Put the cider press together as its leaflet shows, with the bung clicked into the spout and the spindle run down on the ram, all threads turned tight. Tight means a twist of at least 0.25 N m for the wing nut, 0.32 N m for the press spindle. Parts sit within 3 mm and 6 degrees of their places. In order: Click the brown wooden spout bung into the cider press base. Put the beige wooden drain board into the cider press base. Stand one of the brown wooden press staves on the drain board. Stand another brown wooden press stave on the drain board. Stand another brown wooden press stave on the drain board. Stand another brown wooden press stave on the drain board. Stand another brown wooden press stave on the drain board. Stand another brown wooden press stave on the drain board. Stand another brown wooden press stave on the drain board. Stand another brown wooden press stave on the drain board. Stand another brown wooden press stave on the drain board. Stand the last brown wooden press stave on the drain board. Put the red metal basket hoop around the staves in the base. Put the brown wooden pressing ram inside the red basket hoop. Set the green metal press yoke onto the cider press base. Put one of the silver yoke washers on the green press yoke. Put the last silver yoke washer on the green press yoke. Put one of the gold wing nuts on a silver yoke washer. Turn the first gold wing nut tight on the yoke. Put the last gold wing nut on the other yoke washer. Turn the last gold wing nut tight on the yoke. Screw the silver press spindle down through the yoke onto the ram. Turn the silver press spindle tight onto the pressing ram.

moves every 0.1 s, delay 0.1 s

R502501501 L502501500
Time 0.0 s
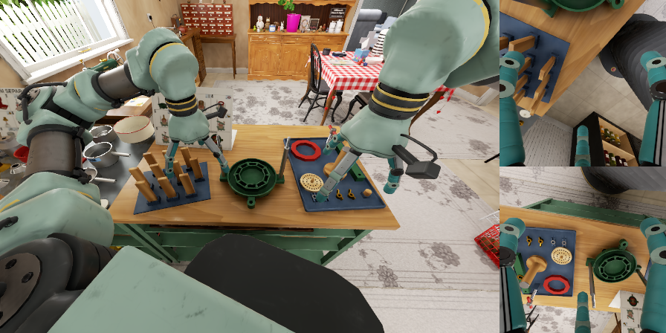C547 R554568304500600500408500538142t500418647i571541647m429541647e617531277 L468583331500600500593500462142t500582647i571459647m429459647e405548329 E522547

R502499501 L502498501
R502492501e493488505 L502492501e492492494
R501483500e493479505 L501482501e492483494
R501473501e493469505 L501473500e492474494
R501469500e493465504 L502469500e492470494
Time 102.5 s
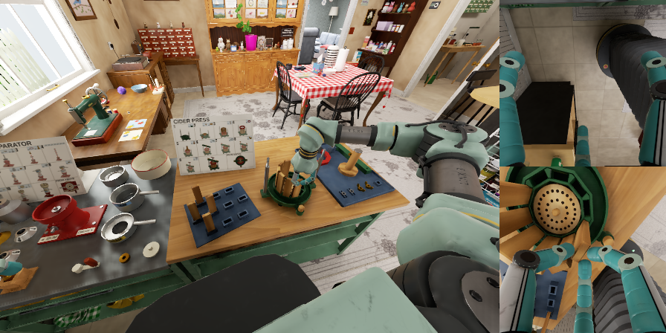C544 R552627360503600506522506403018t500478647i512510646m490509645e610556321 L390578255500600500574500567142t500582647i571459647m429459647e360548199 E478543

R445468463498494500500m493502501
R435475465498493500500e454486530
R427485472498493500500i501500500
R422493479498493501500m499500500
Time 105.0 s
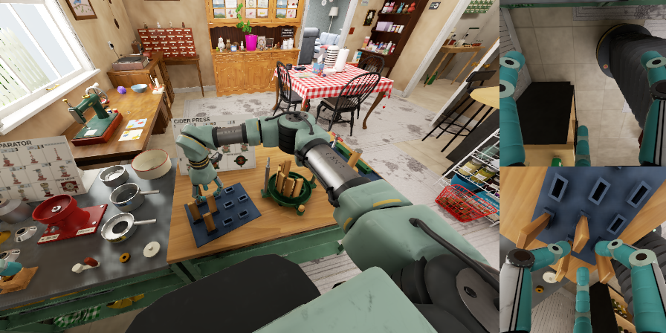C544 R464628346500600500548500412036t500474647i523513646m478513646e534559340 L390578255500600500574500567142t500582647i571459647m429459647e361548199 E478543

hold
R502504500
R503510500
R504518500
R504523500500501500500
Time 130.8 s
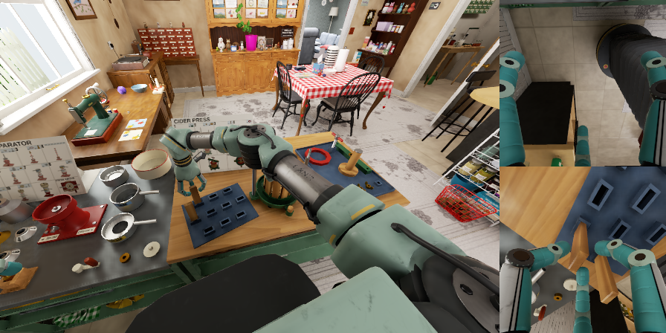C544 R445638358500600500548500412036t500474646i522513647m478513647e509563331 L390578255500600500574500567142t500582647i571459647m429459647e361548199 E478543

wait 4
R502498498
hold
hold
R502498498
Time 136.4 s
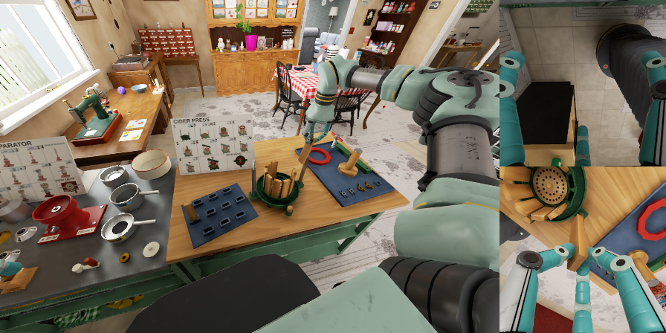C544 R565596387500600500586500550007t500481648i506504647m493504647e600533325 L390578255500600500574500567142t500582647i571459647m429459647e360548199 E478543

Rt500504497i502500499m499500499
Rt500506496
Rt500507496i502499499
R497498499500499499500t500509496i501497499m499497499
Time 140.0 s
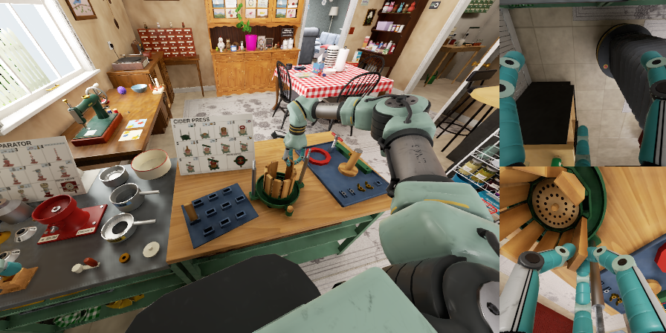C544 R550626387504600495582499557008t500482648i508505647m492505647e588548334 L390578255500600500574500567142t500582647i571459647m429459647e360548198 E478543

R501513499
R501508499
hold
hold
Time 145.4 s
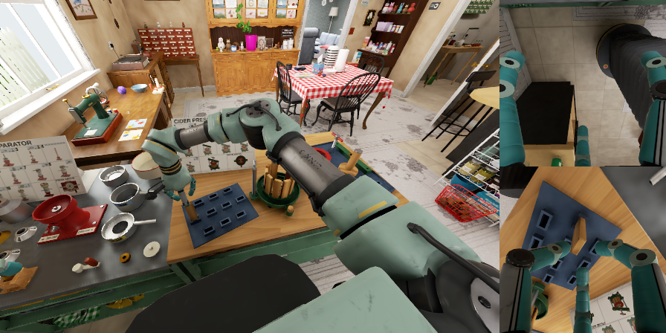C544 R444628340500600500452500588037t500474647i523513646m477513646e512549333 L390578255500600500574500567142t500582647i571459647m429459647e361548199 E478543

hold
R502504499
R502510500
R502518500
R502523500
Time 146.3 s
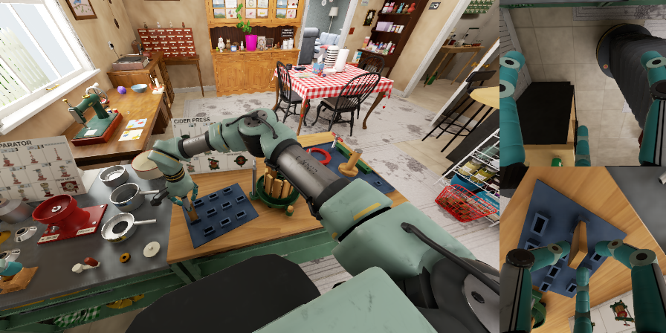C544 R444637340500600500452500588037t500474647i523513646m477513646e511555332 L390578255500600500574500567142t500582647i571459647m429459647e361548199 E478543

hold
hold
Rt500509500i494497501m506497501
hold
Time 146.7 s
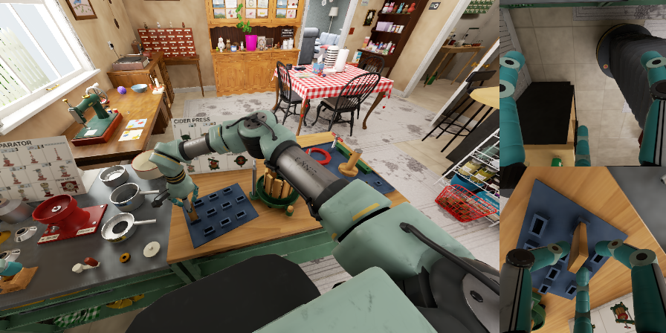C544 R444638340500600500452500588036t500474647i523513646m478513646e511556332 L390578255500600500574500567142t500582647i571459647m429459647e361548199 E478543

Ri494497501m506497501
Ri494497501m506497501
Ri494496501m506497501
Ri494496500m506496500
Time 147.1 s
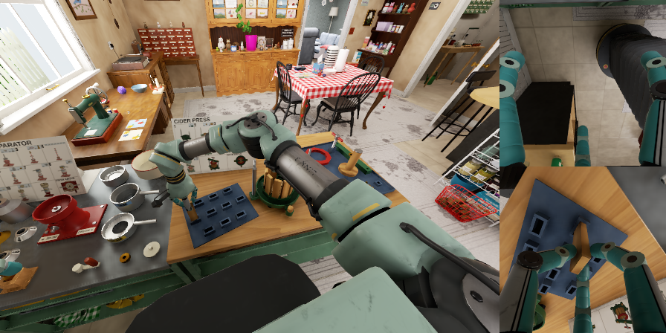C544 R444638340500600500452500588020t500482647i515509648m485509648e511556332 L390578255500600500574500567142t500582647i571459647m429459647e361548199 E478543

Ri492495498m507495498
Rt500502499i492494497m509494497
Rt500503498i491494496m509493496
Rt500505497i492493496m509493495
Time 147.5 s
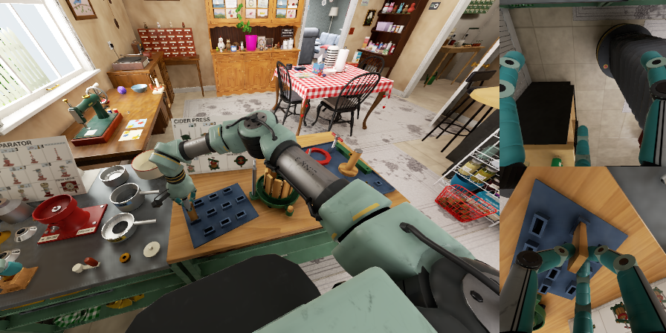C544 R444638340500600500452500588010t500481647i508505647m492505647e511556332 L390578255500600500574500567142t500582647i571459647m429459647e361548199 E478543

Rt500508497i492493496m508492495
Rt500510496i493493496
Rt500513495m506493495
hold
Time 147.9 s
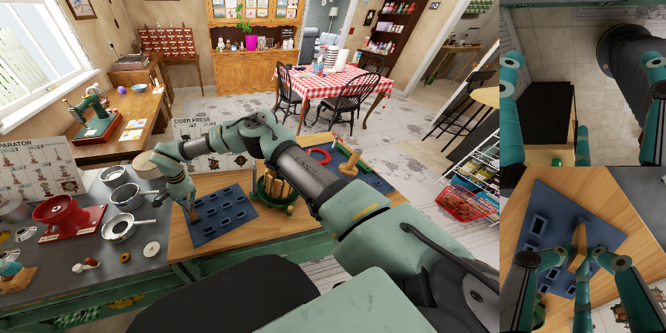C544 R444638340500600500452500588007t500480647i506504647m494504647e511556332 L390578255500600500574500567142t500582647i571459647m429459647e361548199 E478543

R501496499
R501492499t500503499i501500499m499500500
R501483499500501500500t500504499i502500499
R502474500t500506498
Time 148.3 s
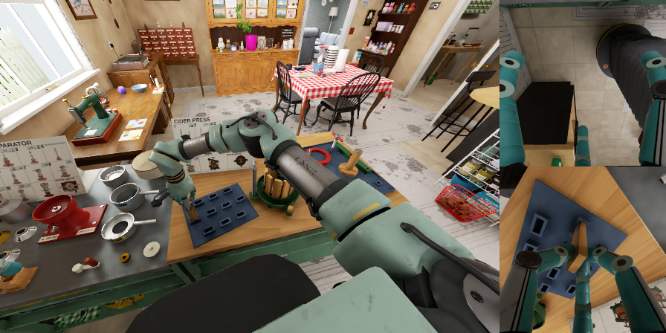C544 R444637340500600500452500588009t500480647i507505647m493505647e511555332 L390578255500600500574500567142t500582647i571459647m429459647e361548199 E478543

R506465503500502500500t500508497i501497498m500498499
R513459509500503500500t500510496i500495498m501496498
R523457517500506500500t500510496i499494499m501494498
R535456527500509500500
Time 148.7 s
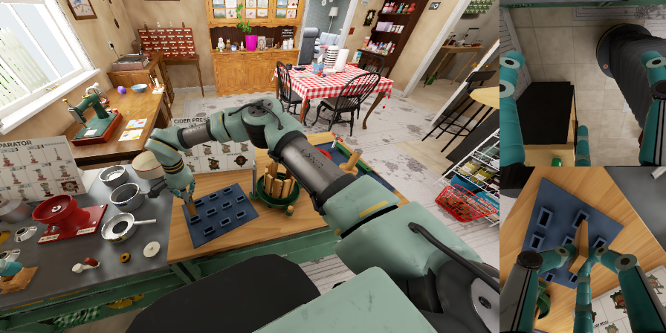C544 R446626342500600500454500589009t500482647i508506646m493506647e513549333 L390578255500600500574500567142t500582647i571459647m429459647e361548199 E478543

R545457535500512500500
R551457541500514500500
R554458543500515500500
R555458543500516500500
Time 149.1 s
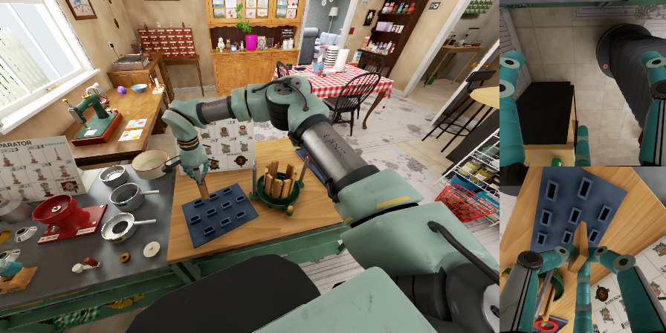C544 R460612353500600500467500594008t500482647i508506647m493506647e525539337 L390578255500600500574500567142t500582647i571459647m429459647e361548199 E478543

R555458543500516500500
R555458543500515500500
R556461543500515500500
R559466542500515500500
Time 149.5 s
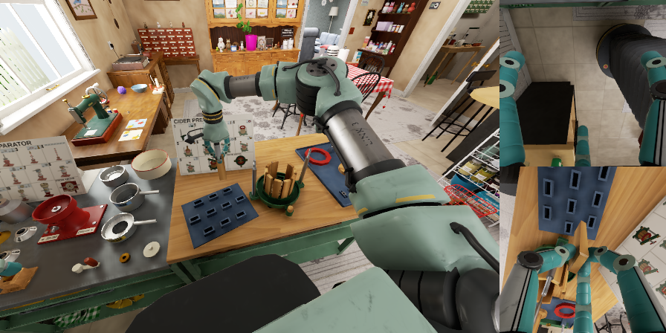C544 R477599368500600500484500599008t500482647i508506647m493506647e540531338 L390578255500600500574500567142t500582647i571459647m429459647e361548199 E478543

R562475541500516500500
R566484540500515499500
R569492538500515499500
R572497535500515499500
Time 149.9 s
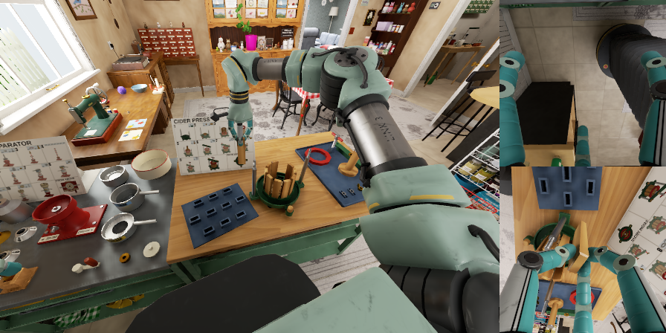C544 R497591382500600500502500600008t500482647i508506647m493506647e552527338 L390578255500600500574500567142t500582647i571459647m429459647e361548199 E478543

R574501530500516500500
R576505523500516500500
R575508515500515500500
R572511508500514500500
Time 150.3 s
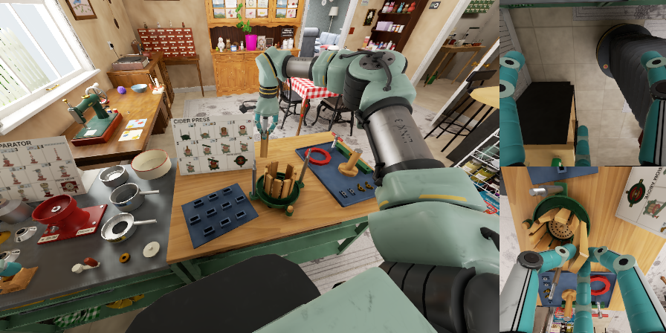C544 R522592392500600500520500598008t500482647i508506647m493506647e565528337 L390578255500600500574500567142t500582647i571459647m429459647e361548198 E478543

R561510503500511500500
R545508501500508500500
R528505500500505499500
hold
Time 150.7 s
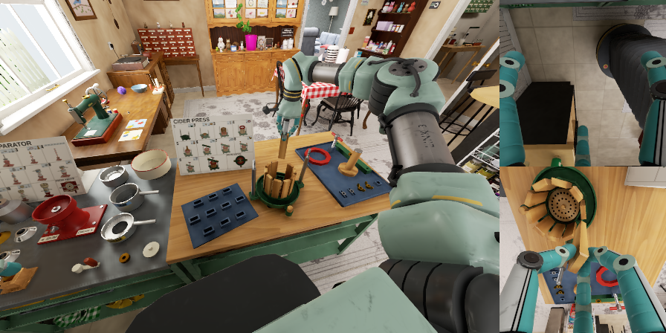C544 R540596393499600500532501595008t500482647i508506647m493506647e578531334 L390578255500600500574500567142t500582647i571459647m429459647e360548198 E478543

hold
hold
hold
hold
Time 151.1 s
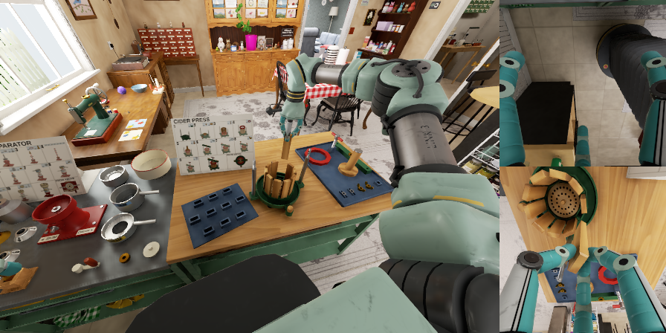C544 R543596394500600500533500594008t500482647i508506647m493506647e581531334 L390578255500600500574500567142t500582647i571459647m429459647e360548198 E478543

hold
hold
hold
R500499498
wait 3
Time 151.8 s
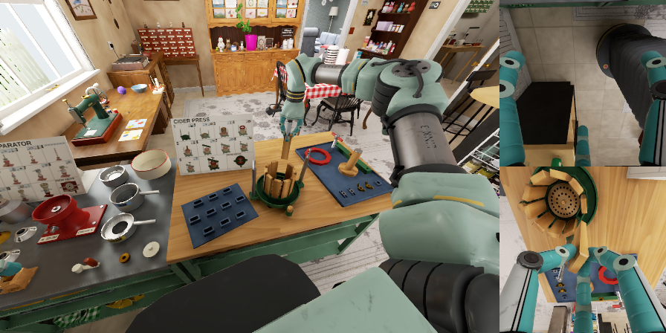C544 R542596393501600500533500594008t500482647i508506647m493506647e580531334 L390578255500600500574500567142t500582647i571459647m429459647e360548198 E478543

R500503498501501502500
R500509498
R500524497500501502500
R501537498500501502500
R501550498
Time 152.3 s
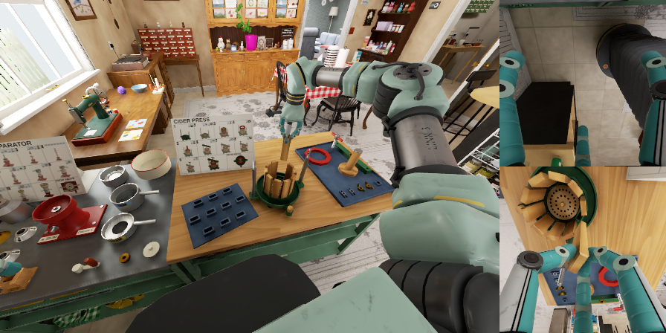C544 R542599393499600500534500594008t500482647i508506647m493506647e582533334 L390578255500600500574500567142t500582647i571459647m429459647e360548199 E478543

R501554499
R500553499
R501548499
R501537499
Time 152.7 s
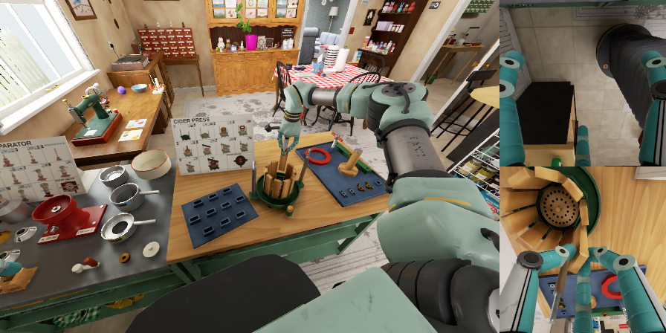C544 R542616393498600500535501594008t500482647i508506647m493506647e583543336 L390578255500600500574500567142t500582647i571459647m429459647e360548198 E478543

R501526498
R500519498
R500516498
R500515499
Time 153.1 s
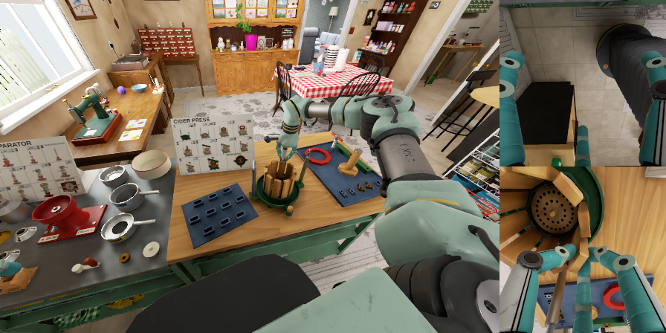C544 R542627393498600500535501594008t500482647i508506647m493506647e582549337 L390578255500600500574500567142t500582647i571459647m429459647e360548198 E478543

R501512499
R501508499
hold
hold
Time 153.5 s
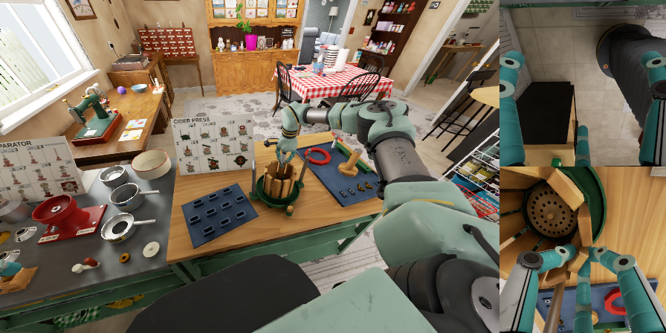C544 R542632393498600500535501594008t500482647i508506647m493506647e582552337 L390578255500600500574500567142t500582647i571459647m429459647e360548198 E478543

hold
Rt500501500i500499500m500499500
Rt500501500i499500500m500499500
Rt500499500i501501500m499501500
Rt500498500i503501500m497501500
Rt500496500i504502500m496502500
Rt500493499i511505500m489505500
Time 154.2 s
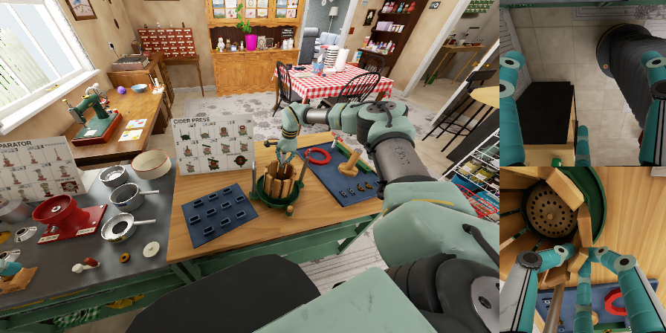C544 R542633393498600500535501594012t500480648i508507647m492507647e582552337 L390578255500600500574500567142t500582647i571459647m429459647e360548199 E478543

Rt500486499i517508500m483508500
Rt500490499m485507500
Rt500497500
hold
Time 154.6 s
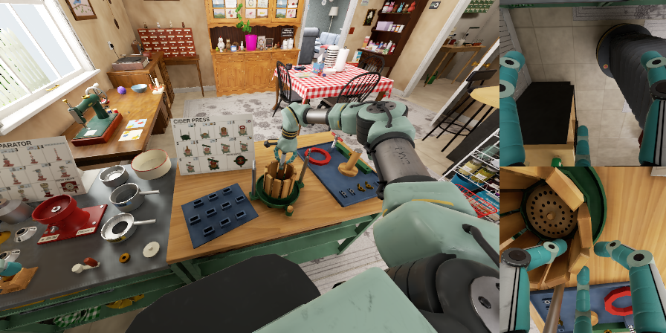C544 R542633393498600500535501594041t500468647i523514647m477514647e582552337 L390578255500600500574500567142t500582647i571459647m429459647e360548198 E478543

R501497499
R501493499
R501483499500503500500
R502470498500508500500
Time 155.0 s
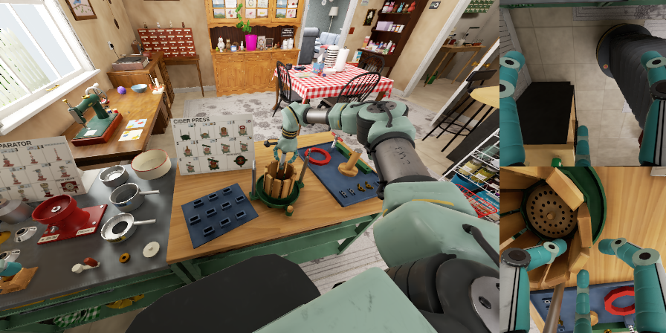C544 R542632393498600500535501594046t500469647i527515647m473516647e582551337 L390578255500600500574500567142t500582647i571459647m429459647e360548198 E478543

R504455498500518499500
R507443496499530499500
R511435495499541499500
R515432494499548500500
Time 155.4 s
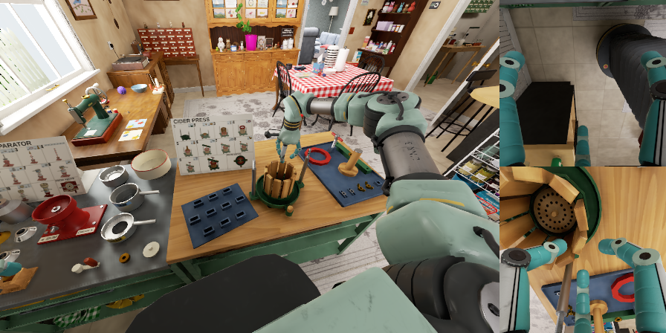C544 R543620393498600500550500587046t500469647i527515647m473516647e584545336 L390578255500600500574500567142t500582647i571459647m429459647e360548198 E478543

R524439491499552499500
R535452487499554499500
R544471484499552499500
R548488483500546499500
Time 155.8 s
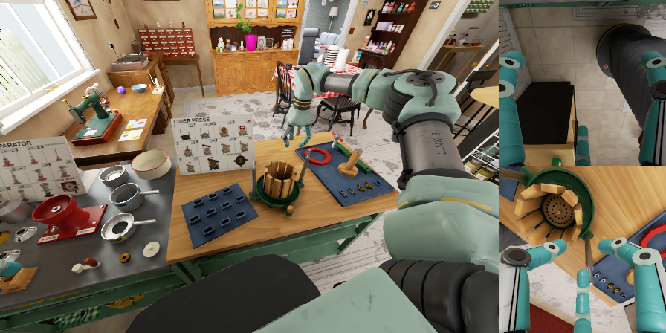C544 R550600390499600500589501546046t500469647i527515647m473516647e590535331 L390578255500600500574500567142t500582647i571459647m429459647e360548199 E478543

R542501486500535499500
R530506490500523499500
R516506494500512500500
R507503497500505500500
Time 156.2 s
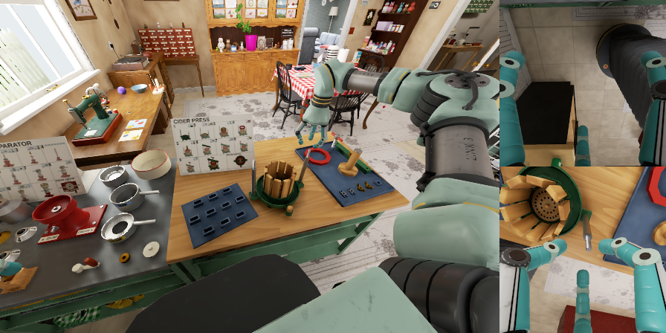C544 R563598386500600500600500503046t500469647i527515647m473516647e600535325 L390578255500600500574500567142t500582647i571459647m429459647e360548199 E478543

hold
R500499498
hold
hold
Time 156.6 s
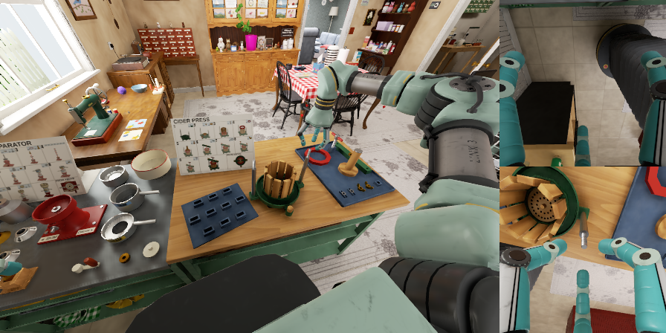C544 R565599385500600500600500498046t500469647i527515647m473516647e602536324 L390578255500600500574500567142t500582647i571459647m429459647e360548199 E478543

R500504499
R500511499
R500522500
R501530500
R501536500
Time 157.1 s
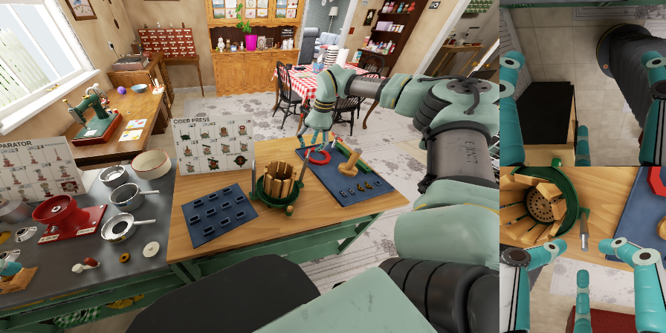C544 R565602385500600500600500498046t500469647i527515647m473516647e602537325 L390578255500600500574500567142t500582647i571459647m429459647e360548199 E478543

R502537500
R501534499
R501529499
R500522499
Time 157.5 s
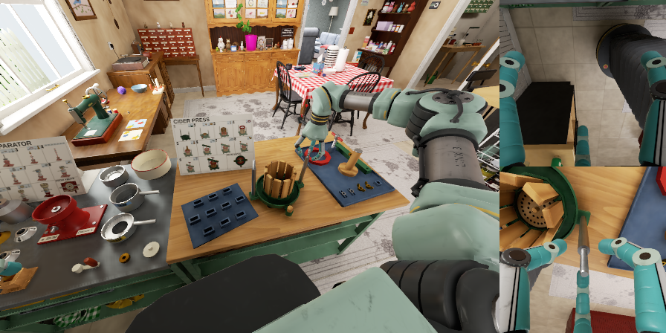C544 R565614386500600500600500498046t500469647i527515647m473516647e602543326 L390578255500600500574500567142t500582647i571459647m429459647e360548199 E478543

R500515499
R500507499
hold
hold
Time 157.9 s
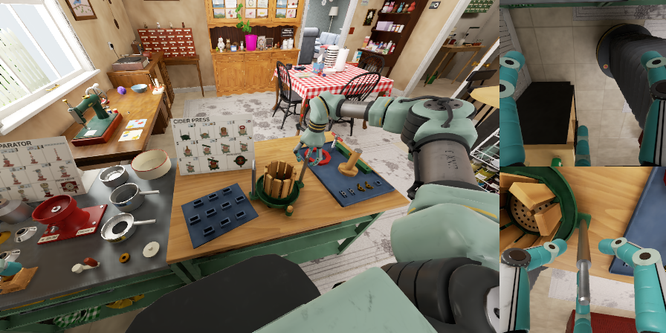C544 R565621386500600500600500498046t500469647i527515647m473516647e601546327 L390578255500600500574500567142t500582647i571459647m429459647e360548199 E478543

hold
R501499499t500506500i495497500m504497500
hold
Rt500506500i495497500m504497500
Rt500506500i495497500m505497500
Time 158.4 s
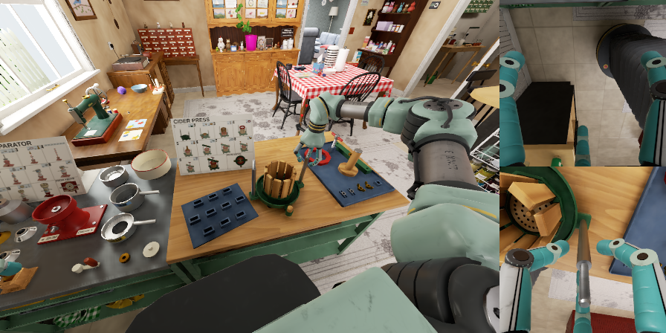C544 R565621386500600500600500498038t500474647i523514647m476514647e601546327 L390578255500600500574500567142t500582647i571459647m429459647e360548199 E478543

Rt500506500i495497500m505498500
Rt500506500i495497500m505498500
Rt500506500i495497500m505497500
Rt500506500i495497500m505497500
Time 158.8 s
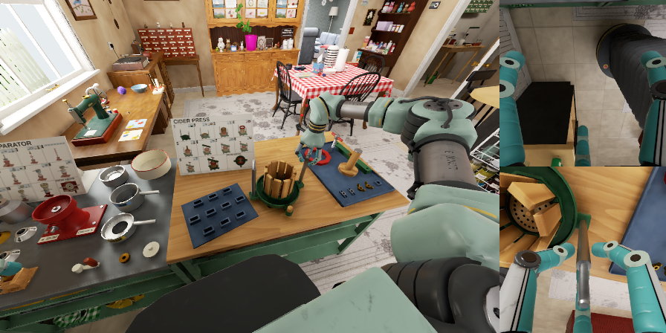C544 R566621386500600500600500498025t500481647i518510647m481511647e602546327 L390578255500600500574500567142t500582647i571459647m429459647e360548199 E478543

Rt500506500i495497500m505497500
Ri495497500m505497500
Rt500500499i499499499m505497500
Rt500511494i487492492m512493493
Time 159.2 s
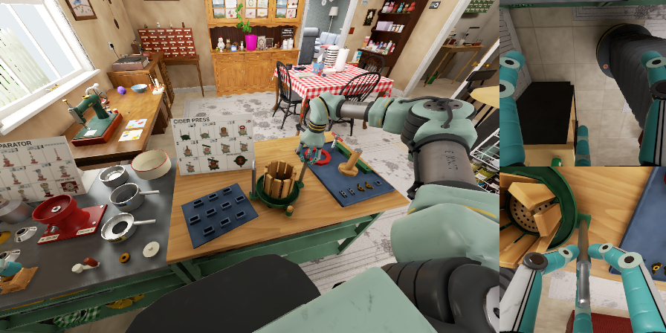C544 R566621386500600500600500498015t500486648i514508648m486508647e602546327 L390578255500600500574500567142t500582647i571459647m429459647e360548199 E478543

Rt500521488i475486482m523486483
Rt500522487i473485481m524486481
R501498499t500520489i476486484m522487485
R503498499m522487485
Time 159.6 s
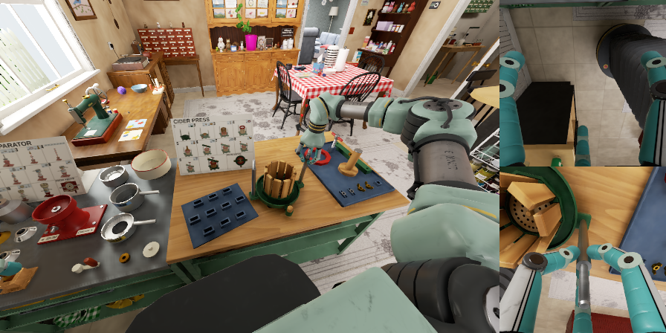C544 R566621386500600500600500498012t500487646i513507647m488507646e602546327 L390578255500600500574500567142t500582647i571459647m429459647e360548199 E478543

R506497499
R510497499t500521488i475486482m523487483
R515498499t500524486i472485479m526486480
R519498500t500527484i470484477m529485478
R523497500t500528482i469484475m530485476
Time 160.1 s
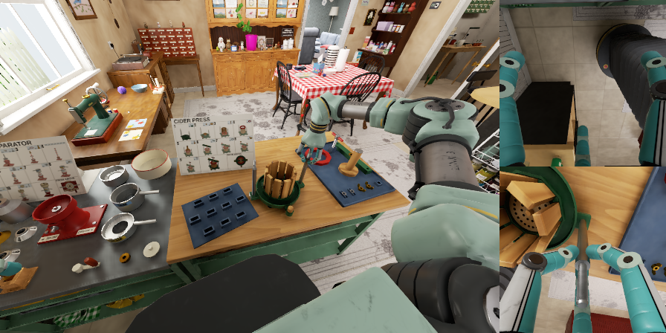C544 R567621386499600500600501499012t500486647i512506646m487506646e603547326 L390578255500600500574500567142t500582647i571459647m429459647e361548198 E478543

R527497500m530485476
R529498500
R530498501
R528498501
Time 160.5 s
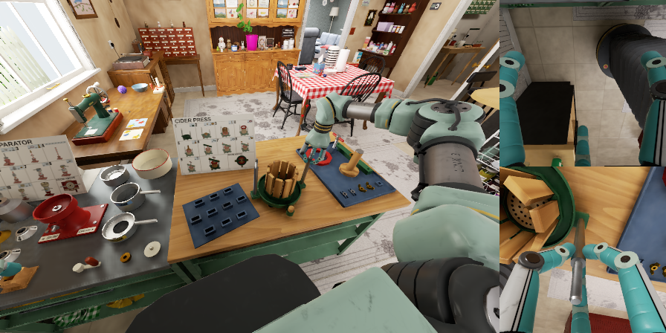C544 R571621385499600500600501499013t500481649i511502645m488501645e606547324 L391579255500600500574500567142t500582647i571459647m429459647e362548198 E478543

R525497501
R520498501t500537479i474487479
R517499501t500540478i479488482m524489481
hold
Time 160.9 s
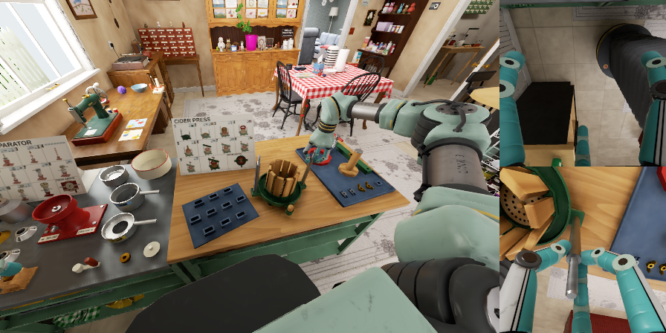C544 R575621386498600500600502499008t500475650i503502642m493501643e607547324 L390578255500600500574500567142t500582647i571459647m429459647e361548199 E478543

hold
hold
R512499501
R510499501
R505498501
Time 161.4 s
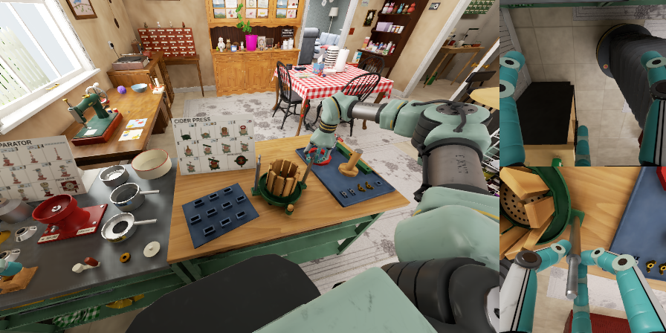C544 R575621386498600500600502499008t500475650i503502642m492501643e608547324 L391579255500600500574500567142t500582647i571459647m429459647e362548199 E478543

R502499501
R499499501
R498500501
R498500502
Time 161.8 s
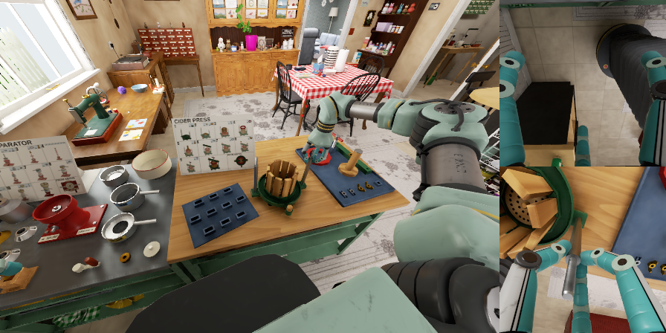C543 R572620386498600500600502499008t500475650i503502642m492501643e606547325 L390579255500600500574500567142t500582647i571459647m429459647e361548199 E478543

R497499501
R498496501
R499494501
R499493501t500536479i479485481m524485479
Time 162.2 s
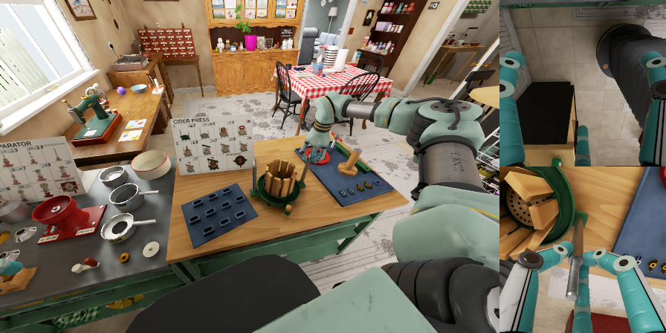C543 R570620386499600500600501498008t500478650i503505642m492504643e604547326 L390578255500600500574500567142t500582647i571459647m429459647e360548199 E478543

R500492501
hold
R500492501
hold
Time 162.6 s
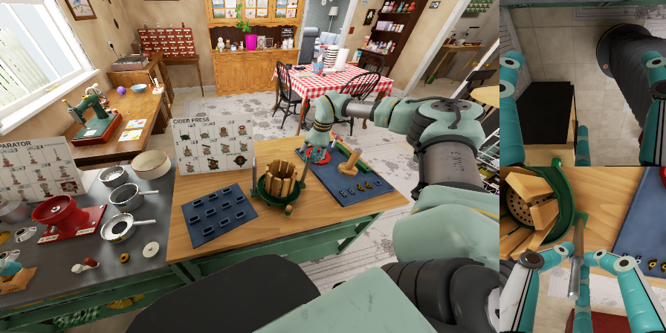C544 R570620385500600499600500498009t500479650i502506642m492505644e604546325 L390578255500600500574500567142t500582647i571459647m429459647e360548198 E478543

hold
R499491501
Rt500534480i479484480m525483478
R500489501
R501488502
R503488502i478485480
R505488502t500536479i480484481m526485479
R507488503
